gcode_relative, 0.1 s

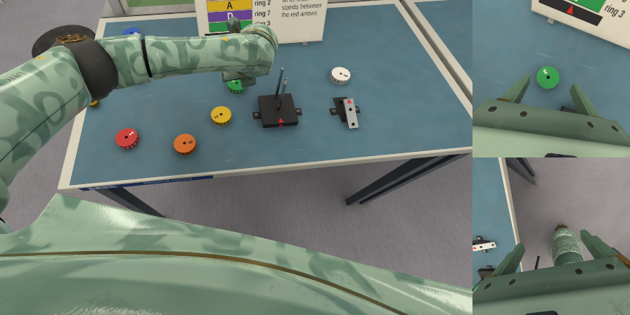R 339 -423 187, 0 0 -100, -84 -54 0, 110. L 597 106 71, 52 23 -82, 42 -91 1, 80. Base. Head 12 64. Camera 123 13 542, 42 9 -90, 22 -98 0

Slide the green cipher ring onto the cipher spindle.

T2 G91 G1 X3.3 Y3.4 Z-10.4 A0.0 B0.0 C1.6 S80.0
